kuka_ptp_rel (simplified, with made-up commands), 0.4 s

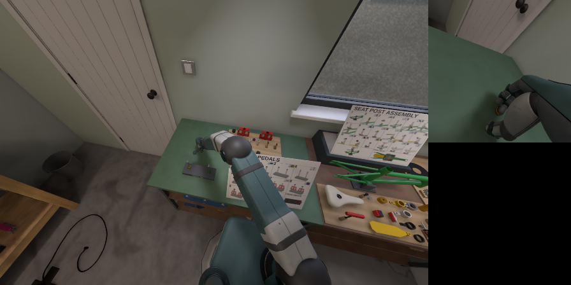R joints -49 69 72 -2 0, 507 546 24, 3 4 -100, 65 76 5, 32, tips 15 23 124, 21 75 126, 4 65 126. Torso joints 713. Base. Head 25 52. Camera 8 205 858, 56 26 -79, 42 -91 0

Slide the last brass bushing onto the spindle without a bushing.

GRIP(22.7)
SET_middle({middle_x 1.0, middle_y -19.9, middle_z -8.0})
